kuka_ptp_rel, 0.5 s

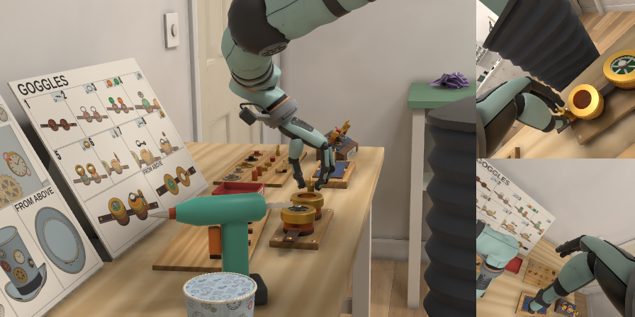R joints 123 43 -92 117 -124 89 -104, 405 1 406, 0 0 -100, 100 0 0, 81, tips 13 -10 103, 18 89 104, 3 90 105. L joints 63 28 -80 72 136 -93 -79, 375 64 63, 1 1 -100, 91 41 1, 15, tips 13 -25 105, 20 -53 106, 5 -52 105. Torso joints 363. Camera -214 1082 374, 57 -79 -22, -81 -58 -3

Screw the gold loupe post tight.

R: PTP_REL {A1 -0.02, A2 0.05, A3 0.00, A4 -0.07, A5 0.04, A6 -0.04, A7 -0.11}
L: PTP_REL {A1 -6.26, A2 15.83, A3 -1.71, A4 24.13, A5 -35.23, A6 46.83, A7 49.16}
L: GRIP(13.8)
L: SET_thumb({thumb_x -0.1, thumb_y -0.4, thumb_z -1.0})
L: SET_index({index_x -0.3, index_y 0.8, index_z -1.0})
